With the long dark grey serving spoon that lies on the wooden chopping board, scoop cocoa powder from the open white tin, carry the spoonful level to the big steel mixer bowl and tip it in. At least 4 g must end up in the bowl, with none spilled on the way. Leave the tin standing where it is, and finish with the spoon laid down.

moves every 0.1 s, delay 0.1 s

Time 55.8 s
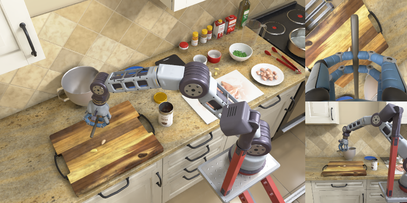C549 R431779456479598494404480518005t518489629i518510629m482510628r482489628e536696444

R501516482500517494500
R503516482500517494500
R504517483500517495500
R506518483500518496500
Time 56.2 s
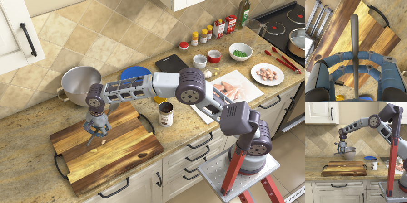C549 R432786447487599499411489545005t518489629i518510629m482510628r482489628e531700439

R507520485499518496500
R509521486499517496500
R510522488499517496500
R511524488499518496500
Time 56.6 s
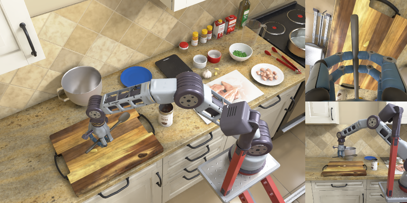C549 R436794442493600501424494565005t518489629i518510629m482510628r482489628e530701436

R512527490499518496500
R513532492499517496500m500473478
R512539494499514497500
R509545496499510498500
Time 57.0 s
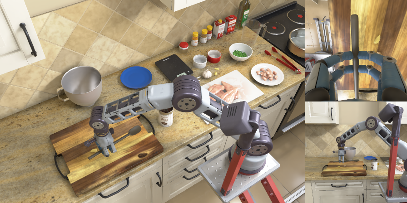C549 R441807437499600501443499582005t518489629i518510629m482510628r482489628e528703434

R505542498
R501533499
R500524499500500500500
R500518500
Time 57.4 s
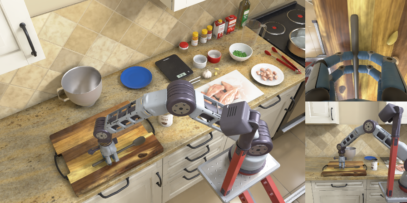C549 R443825436500600500449500586005t518489629i518510629m482510628r482489628e522710434

R500512500
R500507500
R500503500
hold
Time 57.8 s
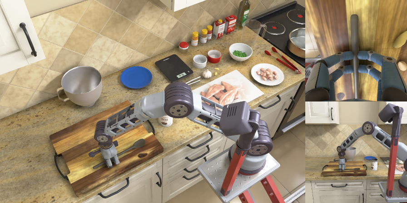C549 R443829436500600500449500586005t518489629i518510629m482510628r482489628e521712434

hold
Rt500509495i500485491m500484490r500515491
Rt500499500i500499500m500499500r500501500
Rr500501500
Rt500500499i500500499m500500499r500501499
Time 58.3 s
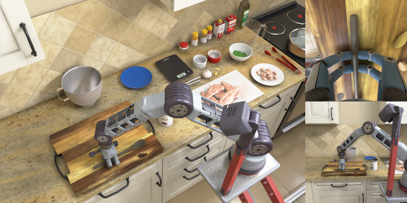C549 R443829436500600500449500586008t518487629i518511629m482511630r482487630e521712434

Rt500500499i500500499m500499499r500501499
Rt500500499i500500499m500500499r500500499
Rt500496499i500504500m500504499r500497499
Rt500492501i500510501m500510500r500492500
Rt500492501i500510501m500510501r500491501
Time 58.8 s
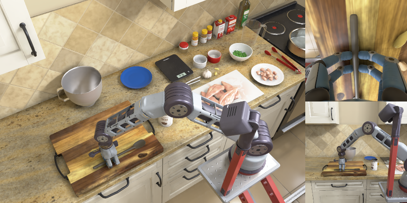C549 R443828436500600500449500586011t518485629i518512629m482513629r482486629e521712434

Rt500497501i500506501m500506501r500495501
Rt500500501r500499501
Rm500500501
hold
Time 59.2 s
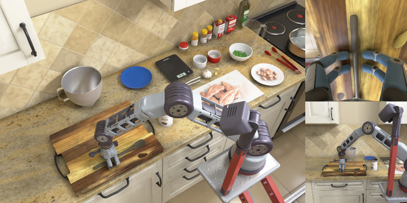C549 R443828436500600500449500586026t518479630i518521630m482521630r482479630e521712434

hold
R501490500500500501500t500498500i500502500m500502500r500498500
R502478500500500503500t500495500i500505500m500505500r500495500
R504464500500500507500t500491500i500508500m500508500r500491500
R506456500500499511500t500490502i500510502m500510502r500489502
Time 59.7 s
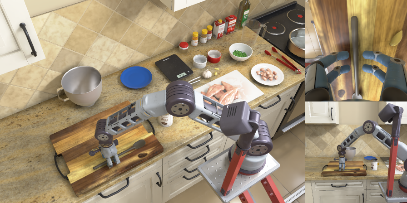C549 R444824436498600500449499586030t518477631i518523630m482523631r482477630e523708434

R508453500501499514500t500489507i500511507m500511507r500489507
R510456500501500516500t500491510i500512511m500512511r500489511
R510460500500500517500t500491512i500510512m500510512r500491512
R510464500500500516500i500506508r500494508
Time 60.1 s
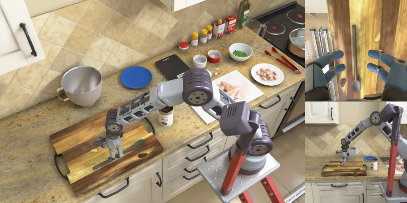C549 R446805436478598501449488585058t518463638i518537638m482537638r482463637e539692434

R508472500500501514500
R507479499500501511500t500499501
R504489500500500506500t500499499
R501497500500500502500
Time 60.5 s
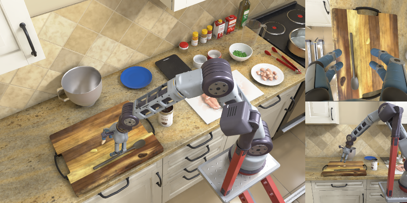C549 R449792436458591501454477586069t518458646i518543645m482543646r482457645e554682433

hold
R500500500
hold
R500500500
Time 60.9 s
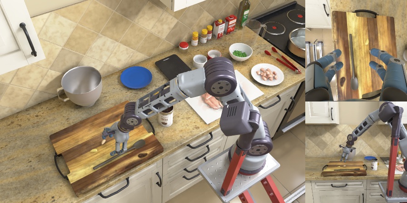C549 R449791436456590501454476586070t518457645i518543645m482543646r482457645e555681433

hold
hold
hold
hold
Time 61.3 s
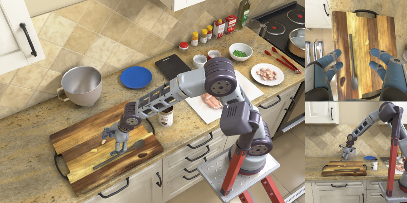C549 R449791436456590501454477586070t518457645i518543645m482543646r482457645e555681433

hold
hold
hold
hold
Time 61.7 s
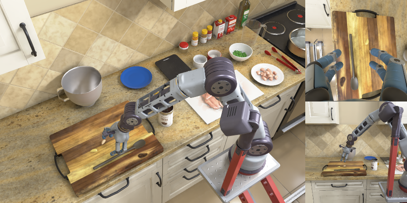C549 R449791436456590501454477586070t518457645i518543645m482543646r482457645e555681433

done
